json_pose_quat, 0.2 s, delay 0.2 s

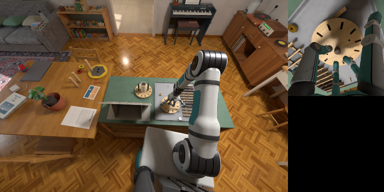R 534 31 82, 0 0 -100, 99 16 0, 42, tips 0 -29 146, 108 -35 134, 17 24 147, -17 23 146, -113 -37 129. Base. Camera 10 201 995, 50 10 -86, 20 -98 0
{"arm": {"position": [0.534, 0.031, 0.082], "rotation": [0.000, 0.646, 0.763, -0.002], "gripper": 0.042, "thumb": [0.000, -0.029, 0.146], "index": [0.108, -0.035, 0.134], "middle": [0.017, 0.024, 0.147], "ring": [-0.017, 0.023, 0.146], "little": [-0.113, -0.037, 0.129]}, "base": [0.000, 0.000, 0.000]}

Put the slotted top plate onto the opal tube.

{"arm": {"position": [0.534, 0.036, 0.055], "rotation": [-0.003, 0.643, 0.766, 0.000], "gripper": 0.029, "thumb": [0.000, -0.021, 0.147], "index": [0.112, -0.037, 0.129], "middle": [0.013, 0.018, 0.147], "ring": [-0.013, 0.018, 0.146]}}
